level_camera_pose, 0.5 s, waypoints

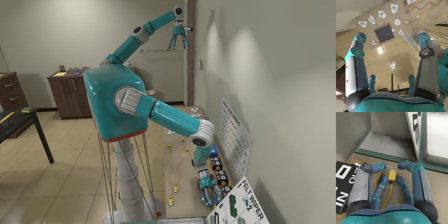R 193 843 661, 25 53 -81, -79 60 15, 36, tips 0 -25 124, 25 0 123, 0 24 123, -23 0 123. L 69 216 1429, 0 100 0, 44 0 -90, 126, tips 0 73 123, 73 0 123, 0 -73 123, -73 0 123. Base. Camera 868, -2 45 89, 100 4 0
R548711415525553419421560515036t500500500i500500500m500500500r500500500 L517554607500600500544500410126t500500500i500500500m500500500r500500500 B500500500

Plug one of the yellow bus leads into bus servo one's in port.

R549711415525553419422560515011t500512499i484500499m500488501r510500500 L518554607 B499500501
